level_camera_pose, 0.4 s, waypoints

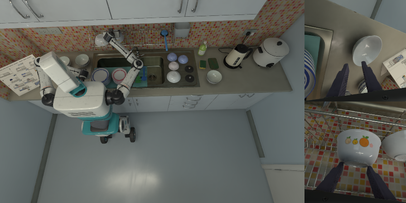R -358 975 1109, -3 53 85, -100 0 -3, 66. L -737 1230 750, -57 78 24, -77 -42 -48, 36. Base. Camera 1350, -2 92 39, 100 2 0
R411744527497553585400500497066 L316808437443578524423458452036 B500500500

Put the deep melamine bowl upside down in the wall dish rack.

R411749529497556583400501496057 L311815440438569539423458452036
